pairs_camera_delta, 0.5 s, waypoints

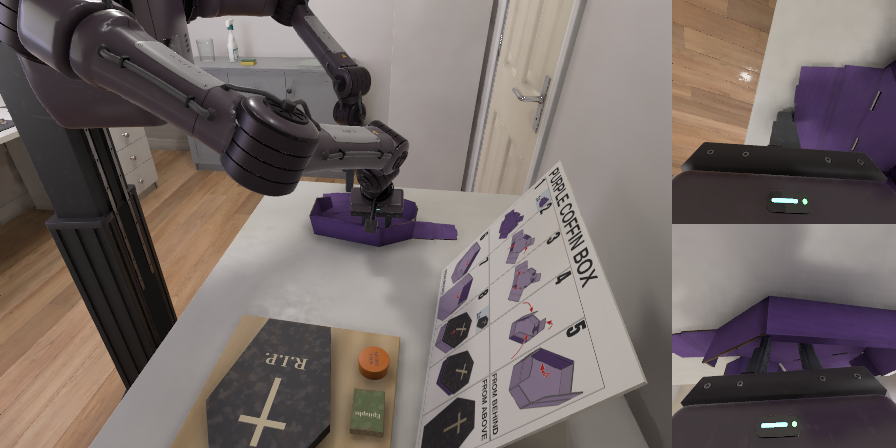R 96 1 932, 8 49 87, -99 -5 12, 38. L 38 -104 1106, 2 84 54, 5 54 -84, 0. Base. Camera 1320, -2 -84 -54

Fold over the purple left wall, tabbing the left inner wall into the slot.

R: position x=-1 y=+7 z=+5 rotation rx=-0.5 ry=+0.1 rz=-0.3 | L: position x=+1 y=+6 z=-9 rotation rx=-0.1 ry=+0.0 rz=+0.1 | base forward=+0 left=+0 turn_left=+0.0
